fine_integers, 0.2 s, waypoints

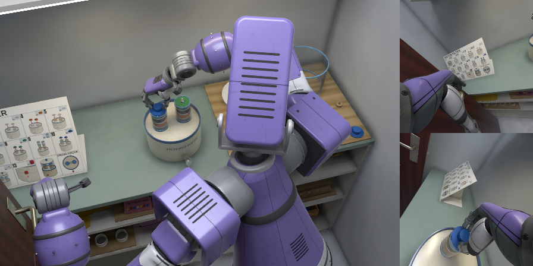R 549 -86 238, 0 -1 -100, 82 57 -1, 33, tips 15 24 124, 24 72 125, 6 72 125, -10 40 66. L 392 376 312, 0 0 -100, -100 0 0, 96, tips 15 12 123, 21 -106 124, 4 -106 125, -13 -107 122. Base. Camera -299 445 1307, 48 -40 -78, -67 -74 -3
54891,-8617,23825,14547,27798,-141,3298,1531,2371,12418,2389,7179,12518,596,7160,12504,-970,3979,6564,39210,37614,31176,-22215,22214,-5,9600,1503,1198,12309,2111,-10565,12424,400,-10619,12530,-1256,-10691,12154,0,0,0

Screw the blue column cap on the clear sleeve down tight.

55130,-8681,23851,10161,29743,-18,2547,1531,2684,12363,2339,7025,12518,613,7015,12484,-971,3992,6522,39217,37601,31164,-22217,22213,11,9600,1503,1198,12309,2111,-10565,12424,400,-10618,12530,-1256,-10691,12154,1,0,8
